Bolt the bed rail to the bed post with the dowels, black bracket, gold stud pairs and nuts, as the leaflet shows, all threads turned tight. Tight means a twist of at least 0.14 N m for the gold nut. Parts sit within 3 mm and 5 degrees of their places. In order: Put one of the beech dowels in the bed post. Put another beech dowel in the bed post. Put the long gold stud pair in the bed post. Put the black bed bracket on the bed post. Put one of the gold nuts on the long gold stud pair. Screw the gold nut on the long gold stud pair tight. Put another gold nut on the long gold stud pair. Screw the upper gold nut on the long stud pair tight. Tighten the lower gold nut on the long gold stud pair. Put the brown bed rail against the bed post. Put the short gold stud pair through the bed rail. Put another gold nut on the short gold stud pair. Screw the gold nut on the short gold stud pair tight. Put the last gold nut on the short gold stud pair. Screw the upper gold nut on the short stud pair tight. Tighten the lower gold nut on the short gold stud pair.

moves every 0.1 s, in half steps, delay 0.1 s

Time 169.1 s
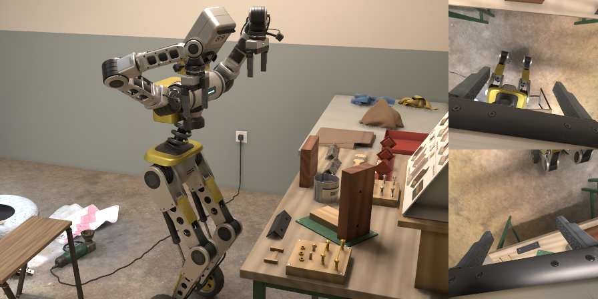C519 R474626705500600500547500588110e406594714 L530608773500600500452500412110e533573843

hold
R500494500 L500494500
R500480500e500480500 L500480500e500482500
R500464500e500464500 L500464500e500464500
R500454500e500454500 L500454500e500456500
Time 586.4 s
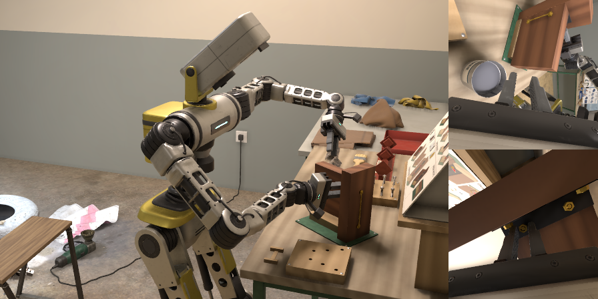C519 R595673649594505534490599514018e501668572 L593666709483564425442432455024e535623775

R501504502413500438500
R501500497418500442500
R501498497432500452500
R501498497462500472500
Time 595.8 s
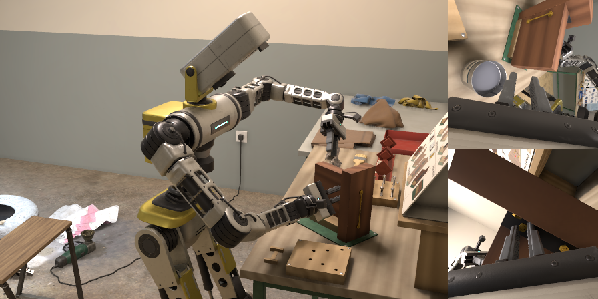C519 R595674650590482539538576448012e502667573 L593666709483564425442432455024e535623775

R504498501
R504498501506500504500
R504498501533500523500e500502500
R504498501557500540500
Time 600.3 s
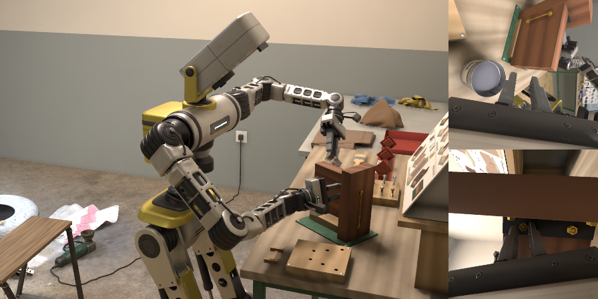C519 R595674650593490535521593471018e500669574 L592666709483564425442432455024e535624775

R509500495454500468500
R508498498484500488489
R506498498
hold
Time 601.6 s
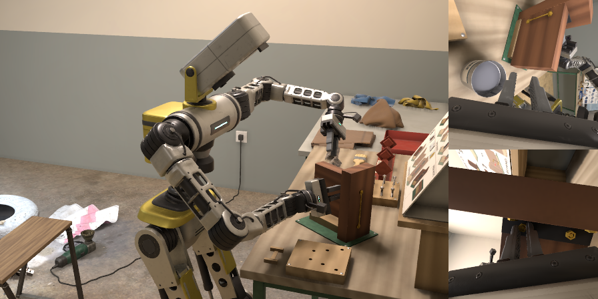C519 R595674650593491536520594471012e500669573 L592666709483564425442432455024e535624775

R506498500567502546500
R506498498578502555500
R506498500573502552500e504496499
R506500500548502533500
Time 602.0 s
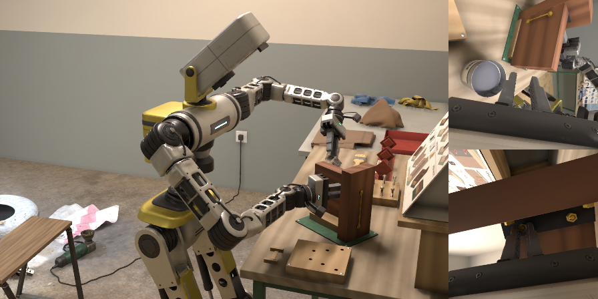C519 R595674650594503534494600507012e500669573 L592666709483564425442432455024e535624775

R506500500516502510510
R506500500473502481506
R503502503441502460500e504502507
R502502506427500450500
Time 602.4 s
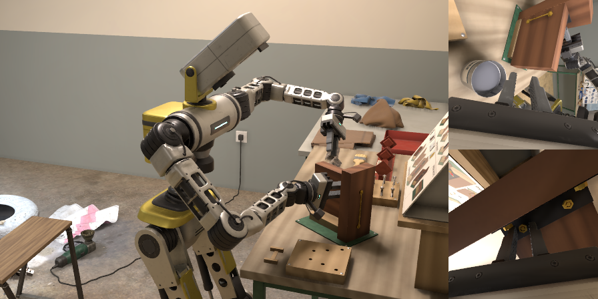C519 R595673649594506535487597518022e500670573 L593666709483564425442432455024e535624775

R502504506424500447500
R503504503424500447500e509492501
R506502500430500451500
R508500498454500468500
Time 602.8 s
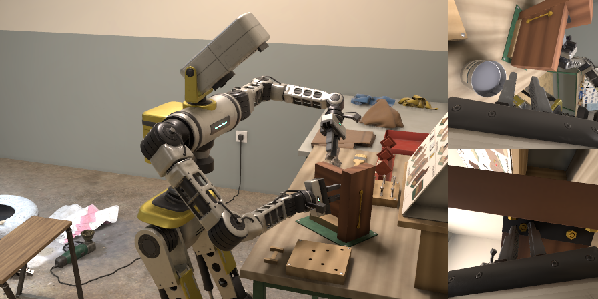C519 R595674650593488536525590465018e501669574 L592666709483564425442432455024e535624775

R508498498484500488489
hold
R506498500
hold
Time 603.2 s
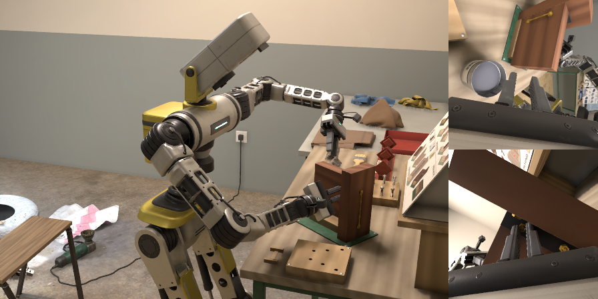C519 R595674650590482539538577448012e502668573 L593666709483564425442432455024e535624775

R506498500506502504500
R506498500532502521500
R506498500559500540500e494510506
R506498500573500550500
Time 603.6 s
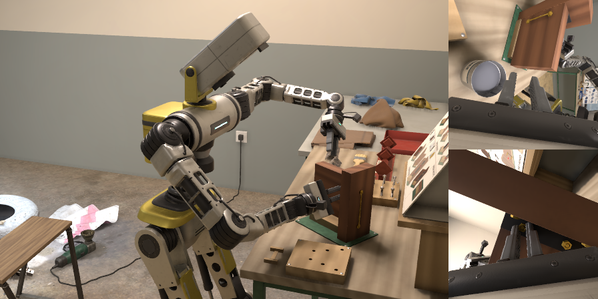C519 R595674650592486537529587460012e501669573 L592666709483564425442432455024e535624775

R506498500570500549500
R506498500546500532500
R506500500519500513500
hold
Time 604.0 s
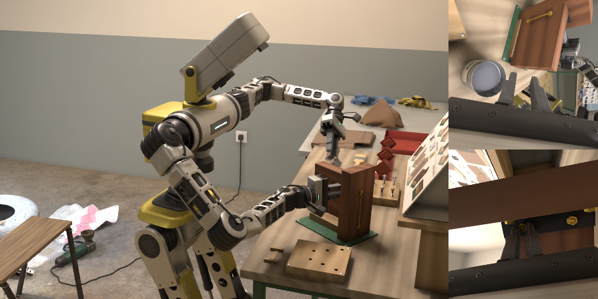C519 R595674650594499534503600496012e500670574 L592666709483564425442432455024e535624775

hold
R508500498536502526500
R508498498565502546500e507492496
R508500499551502536500
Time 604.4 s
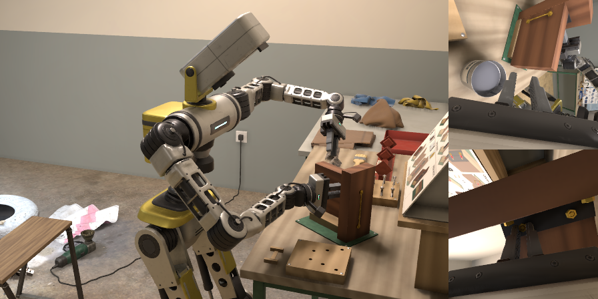C519 R595673650594505534490599513012e500670574 L592666709483564425442432455024e535624775

R506500500516502512510
R506500500473502481506
R505500503440500458500
R502504506427500450500e502502508
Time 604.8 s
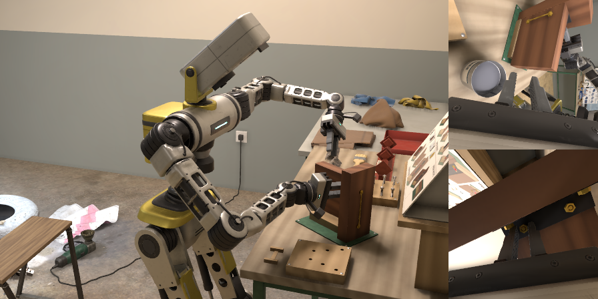C519 R595673649594504534491599512018e500670573 L593666709483564425442432455024e535624775

R502506506425500449500
R505502503424500447500
R506500500429500449500e513484496
R508500498454500468500
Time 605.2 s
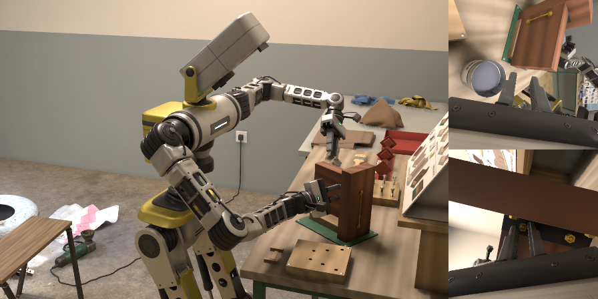C519 R595674650592486537530586459018e500670574 L592666709483564425442432455024e535624775

R508498498484500488489
hold
R506498500
R506498500503502501500
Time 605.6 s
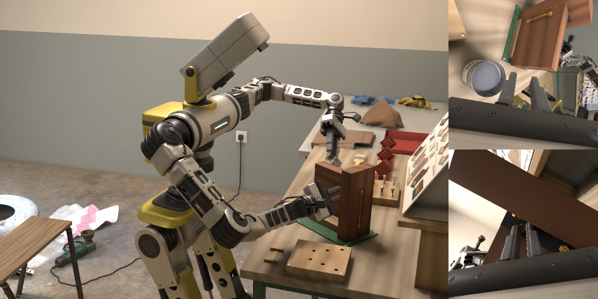C519 R595674650590482540538576447012e502668573 L592666709483564425442432455024e535624775

R506498500508502506500
R506498500535500523500
R506498500556500539500
R506498500546502532500
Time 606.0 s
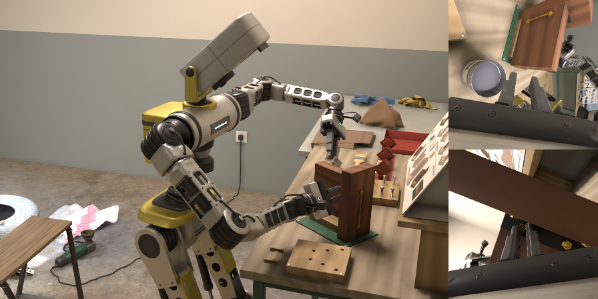C519 R595674650592487537529587460012e501668573 L592666709483564425442432455024e535624775

hold
hold
hold
R508498499535500524500
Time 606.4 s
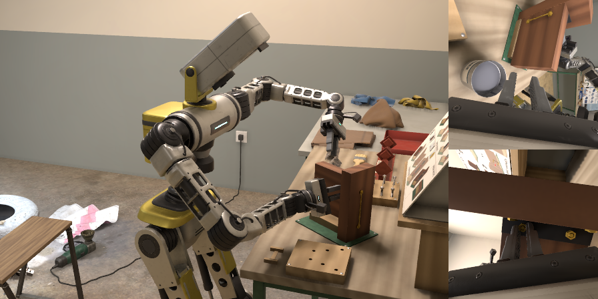C519 R595674650593491535520594471012e500670574 L592666709483564425442432455024e535624775

R508498499567502546500e503500501
R508498499578502555500e504496501
R508498499573502552500e504494499
R508498499548502533500e503498501
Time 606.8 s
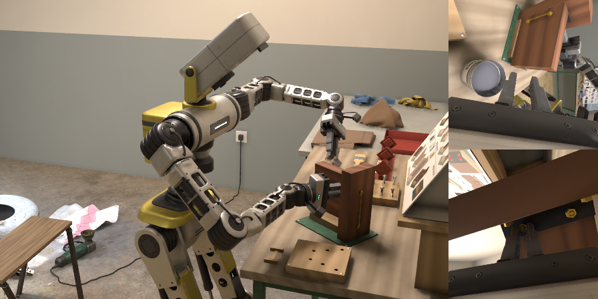C519 R595673650594505535489598514012e500670573 L592666709483564425442432455024e535624775

R506500500514502510510
R506500500473502481506
R505500503443502459500
R502502508427500450500e505502509
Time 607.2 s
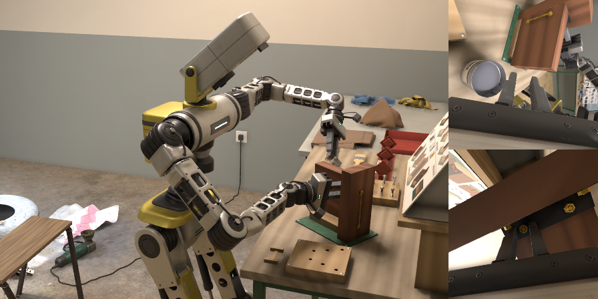C519 R595673649594504534491599513022e500670573 L593666709483564425442432455024e535624775

R502504506424500447500e508496504
R506504500422502447500
R510502497428502452500
R510500497456500468500
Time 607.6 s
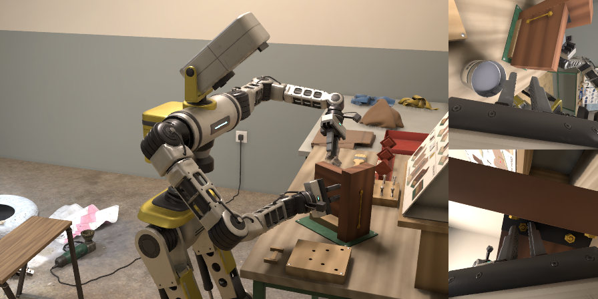C519 R595674650592486536529586459018e500670574 L593666709483564425442432455024e535624775

R508500498484500488490
hold
R506498500506500504500
R506498500533500523500
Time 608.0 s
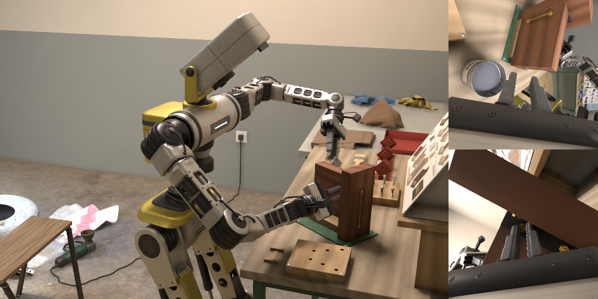C519 R595674650590482539537576448012e501669573 L592666709483564425442432455024e535624775

R506498500560500542500e496508506
R506498500573502550500
R506498500570502549500
R506498500546500532500
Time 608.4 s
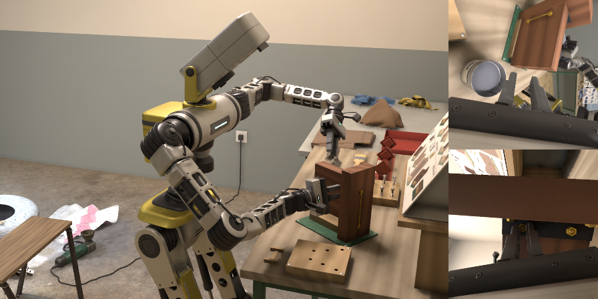C519 R595674650594495534511598484012e500670574 L592666709483564425442432455024e535624775

R506500500519500513500
hold
hold
R508500499538500526500e506496498
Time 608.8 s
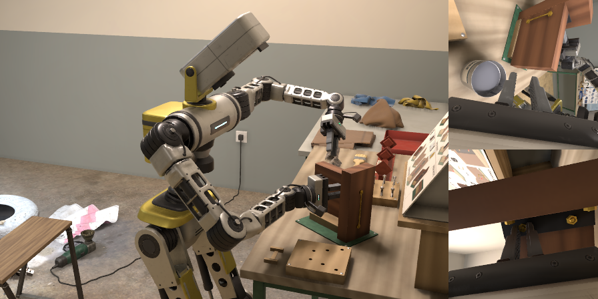C519 R595674650594499534502600496012e499671574 L592666709483564425442432455024e535624775

R508498499567502546500e508492498
R508500499553502535500
R508500499516502512510
R506500500475502481506
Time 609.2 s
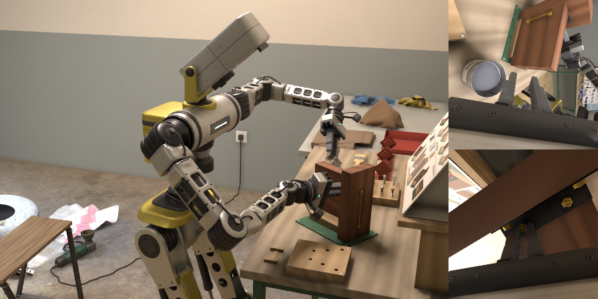C519 R595673650593509535481594526015e500670573 L592666709483564425442432455024e535624775

R506498504442500458500
R502502508427500450500
R504506505425500449500e508496504
R506504500424500447500
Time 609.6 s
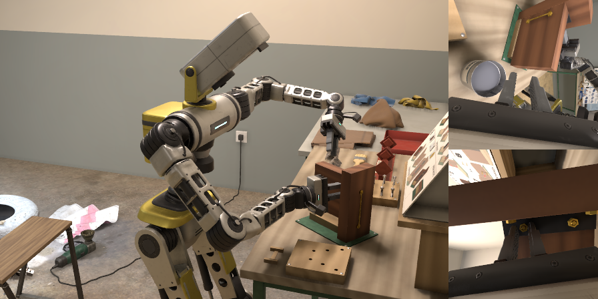C519 R595673650594495534511598485018e499671574 L592666709483564425442432455024e535624775

R510502497428500452500
R510500497454502468500
R510498497484502488489
hold
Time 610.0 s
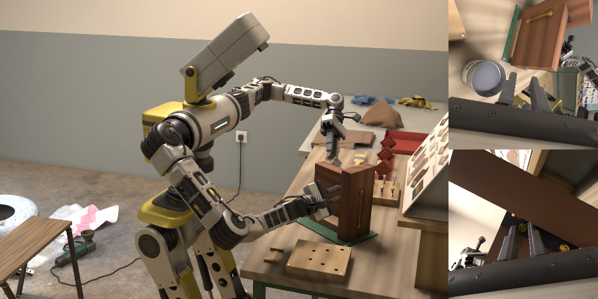C519 R595674650590483539537577448018e501669574 L593666709483564425442432455024e535624775

hold
hold
R506498500508500504500
R506498500535500523500e499504504
R506498500559500540500
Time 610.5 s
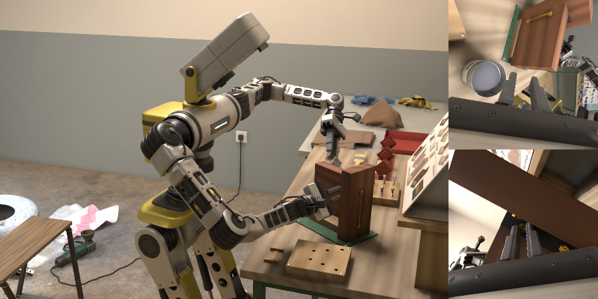C519 R595674650590483539537577448012e501669574 L592666709483564425442432455024e535624775

R506498500546500533500
R506498500521500514500
hold
hold
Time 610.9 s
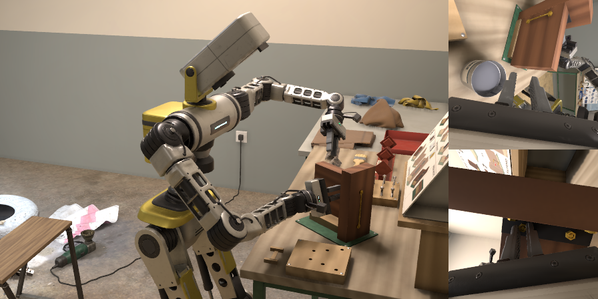C519 R595674650593491535521593471012e499670574 L593666709483564425442432455024e535624775

R508498499537502524500
R508498499570502547500e501502504
R508498499581502556500e504496501
R508498499576502553500e506494498
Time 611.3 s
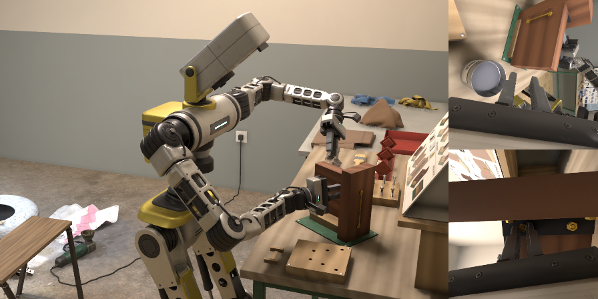C519 R595674650594498534505600493012e499671574 L592666709483564425442432455024e535624775

R508498499551502534500e504498501
R506500500516502510510
R507500502476502483506
R506500504444500461500
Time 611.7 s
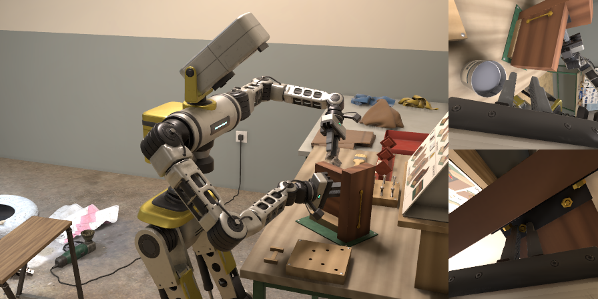C519 R595673649593509535482595526018e500670573 L592666709483564425442432455024e535624775

R502502508427500450500
R502504508424500447500e504500505
R506504504424500447500e511490501
R510502499430500451500
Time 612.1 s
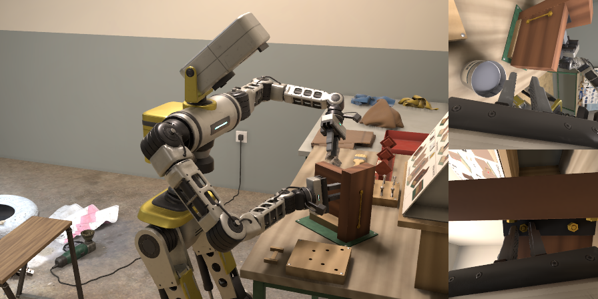C519 R595673650594492534516596478018e499671574 L593666709483564425442432455024e535624775

R511500496455500470500
R511500496484502488489
hold
hold
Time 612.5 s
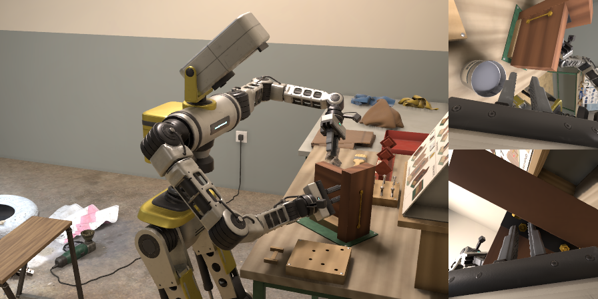C519 R595674650590482539537577448013e501669574 L592666709483564425442432455024e535624775

hold
R508498499508500506500
R508498499533500523500
R508498499560502542500e494510508
